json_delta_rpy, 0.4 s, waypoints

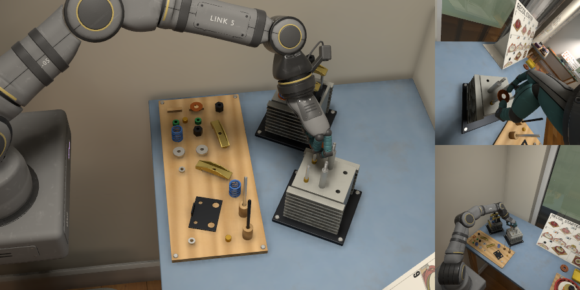R 623 29 138, 8 2 -100, 25 -97 0, 12, tips 14 21 91, 15 55 91, 5 37 54. Base. Camera 355 -720 1071, 8 64 -77, 99 -12 0

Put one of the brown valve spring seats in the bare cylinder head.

{"arm": {"position": {"x": -0.6, "y": -0.9, "z": -8.5}, "rotation": {"roll": 0.1, "pitch": -0.4, "yaw": 0.0}, "grip": 0.00, "thumb": {"thumb_x": 0.2, "thumb_y": 2.4, "thumb_z": -1.8}, "index": {"index_x": 0.7, "index_y": -4.8, "index_z": -2.2}, "middle": {"middle_x": 0.0, "middle_y": 0.0, "middle_z": -0.1}}, "base": {"forward": 0.1, "left": 0.4, "turn_left": 0.0}}
